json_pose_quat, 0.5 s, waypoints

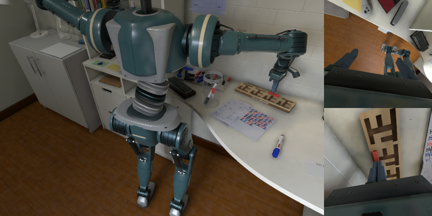R 445 -532 58, 0 -1 -100, -92 39 0, 2. L 313 337 354, 0 0 -100, 0 -100 0, 110. Base. Camera -684 -364 756, 71 33 -63, 38 -92 -5
{"right": {"position": [0.445, -0.532, 0.058], "rotation": [0.003, 0.551, -0.835, 0.003], "gripper": 0.002}, "left": {"position": [0.313, 0.337, 0.354], "rotation": [0.000, -1.000, 0.000, 0.000], "gripper": 0.110}, "base": [0.000, 0.000, 0.000]}

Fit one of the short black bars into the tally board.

{"right": {"position": [0.446, -0.345, 0.063], "rotation": [0.001, 0.606, -0.795, 0.004], "gripper": 0.000}, "left": {"position": [0.313, 0.337, 0.355]}}
